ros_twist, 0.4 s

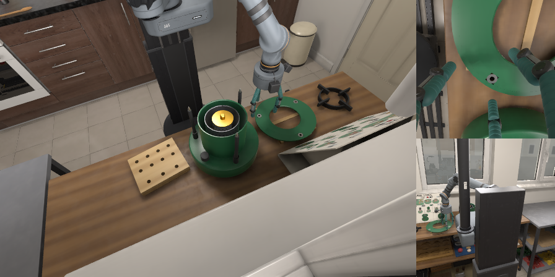R 526 224 48, 0 0 -100, 66 75 0, 92. Base. Camera 1011 -155 687, -56 15 -82, 38 92 -9

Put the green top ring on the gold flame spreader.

twist: {linear: {x: -0.003, y: 0.002, z: -0.027}, angular: {x: 0.00, y: -0.02, z: 0.00}}
gripper: {position: 0.092}
cmd_vel: {linear: {x: 0.000, y: 0.000}, angular: {z: 0.000}}
